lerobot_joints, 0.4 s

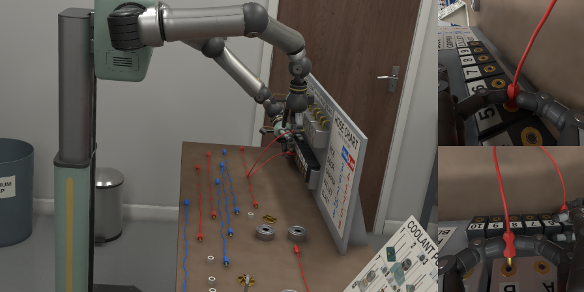R joints 101 2 -121 66 -62 20 65, 635 -8 215, 8 5 -100, -5 100 5, 7, tips 0 -15 129, 23 78 145, 0 10 132, -23 82 144. L joints 65 33 -110 52 -1 47 56, 663 124 84, 19 -86 -47, -2 48 -88, 7, tips 0 15 128, 23 -85 142, 0 -10 131, -23 -78 145. Torso joints 891. Base. Camera 211 -1856 818, 8 94 -34, 99 -6 9
{"right_j1.pos": 101.4, "right_j2.pos": 1.8, "right_j3.pos": -120.7, "right_j4.pos": 65.5, "right_j5.pos": -61.5, "right_j6.pos": 19.8, "right_j7.pos": 64.5, "right_grip.pos": 5, "right_thumb_x.pos": 0.0, "right_thumb_y.pos": -14.9, "right_thumb_z.pos": 128.8, "right_index_x.pos": 23.0, "right_index_y.pos": 78.0, "right_index_z.pos": 145.5, "right_middle_x.pos": 0.0, "right_middle_y.pos": 9.5, "right_middle_z.pos": 131.6, "right_ring_x.pos": -23.0, "right_ring_y.pos": 82.5, "right_ring_z.pos": 143.6, "left_j1.pos": 65.4, "left_j2.pos": 32.6, "left_j3.pos": -109.9, "left_j4.pos": 51.7, "left_j5.pos": -1.1, "left_j6.pos": 46.8, "left_j7.pos": 55.7, "left_grip.pos": 5, "left_thumb_x.pos": 0.0, "left_thumb_y.pos": 15.0, "left_thumb_z.pos": 128.1, "left_index_x.pos": 23.0, "left_index_y.pos": -85.1, "left_index_z.pos": 142.5, "left_middle_x.pos": 0.0, "left_middle_y.pos": -9.6, "left_middle_z.pos": 131.1, "left_ring_x.pos": -23.0, "left_ring_y.pos": -78.0, "left_ring_z.pos": 145.2, "t1.pos": 891.1, "forward.pos": 0.0, "left.pos": 0.0, "turn_left.pos": 0.0}

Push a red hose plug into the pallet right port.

{"right_j1.pos": 101.2, "right_j2.pos": 2.0, "right_j3.pos": -120.2, "right_j4.pos": 66.0, "right_j5.pos": -62.4, "right_j6.pos": 19.8, "right_j7.pos": 65.9, "right_grip.pos": 0, "right_thumb_x.pos": 0.0, "right_thumb_y.pos": 2.7, "right_thumb_z.pos": 117.1, "right_index_x.pos": 23.0, "right_index_y.pos": 78.5, "right_index_z.pos": 144.9, "right_middle_x.pos": 0.0, "right_middle_y.pos": -17.6, "right_middle_z.pos": 108.2, "right_ring_x.pos": -23.0, "right_ring_y.pos": 82.2, "right_ring_z.pos": 143.7, "left_j1.pos": 65.4, "left_j2.pos": 30.5, "left_j3.pos": -109.7, "left_j4.pos": 47.4, "left_j5.pos": -1.2, "left_j6.pos": 49.1, "left_j7.pos": 55.9, "left_grip.pos": 0, "left_thumb_x.pos": 0.0, "left_thumb_y.pos": -2.3, "left_thumb_z.pos": 117.1, "left_index_x.pos": 23.0, "left_index_y.pos": -89.1, "left_index_z.pos": 139.7, "left_middle_x.pos": 0.0, "left_middle_y.pos": 17.3, "left_middle_z.pos": 109.4, "left_ring_x.pos": -23.0, "left_ring_y.pos": -78.5, "left_ring_z.pos": 145.0, "t1.pos": 890.8, "forward.pos": -0.3, "left.pos": -0.1, "turn_left.pos": 0.0}
